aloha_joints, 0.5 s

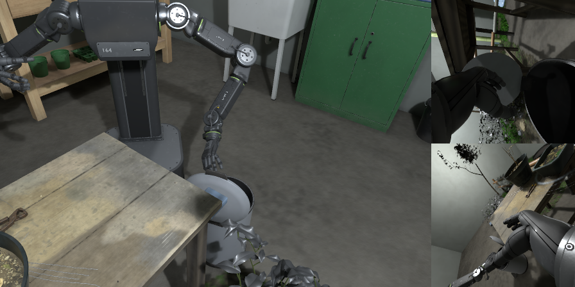R joints -12 55 31 126 -65 60 -120, 400 -249 881, -5 99 -9, 96 2 -29, 81, tips 13 -10 103, 18 89 104, 3 90 105, -11 90 102, -24 88 86. L joints 25 65 -77 101 -38 -32 59, 460 325 474, 53 40 -74, -68 73 -9, 50, tips 13 -8 105, 17 -70 106, 3 -71 105, -10 -71 102, -24 -73 91. Torso joints 479. Camera 1313 146 1292, -77 15 -62, 16 99 5
[0.440, 1.131, -1.343, 1.758, -0.668, -0.560, 1.037, 0.62, 0.013, -0.008, 0.105, 0.017, -0.070, 0.106, 0.003, -0.071, 0.105, -0.010, -0.071, 0.102, -0.024, -0.073, 0.091, -0.213, 0.955, 0.549, 2.191, -1.136, 1.050, -2.095, 1.00, 0.013, -0.010, 0.103, 0.018, 0.089, 0.104, 0.003, 0.090, 0.105, -0.011, 0.090, 0.102, -0.024, 0.088, 0.086, 0.479]

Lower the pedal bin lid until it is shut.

[0.562, 0.871, -1.377, 1.957, -0.487, -1.281, 0.488, 0.62, 0.013, -0.008, 0.105, 0.017, -0.071, 0.106, 0.003, -0.071, 0.105, -0.010, -0.071, 0.103, -0.024, -0.074, 0.092, -0.213, 0.955, 0.549, 2.191, -1.136, 1.051, -2.095, 1.00, 0.013, -0.010, 0.103, 0.018, 0.089, 0.104, 0.003, 0.090, 0.105, -0.011, 0.090, 0.102, -0.024, 0.088, 0.086, 0.479]
